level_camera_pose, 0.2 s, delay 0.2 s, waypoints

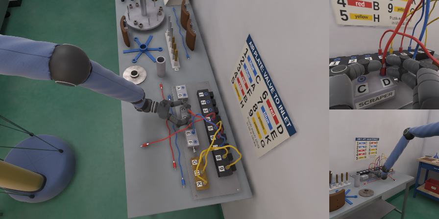R 121 969 482, 98 9 -20, -21 4 -98, 9, tips 0 -17 158, 15 14 159, -15 16 159. Base. Camera 1041, -1 88 47, 100 1 0
R530742370598509480479504402009t500500500i500500500m500500500 B500500500

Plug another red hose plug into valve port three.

R528743371598509480479503402021t500496501i500507500m500505501
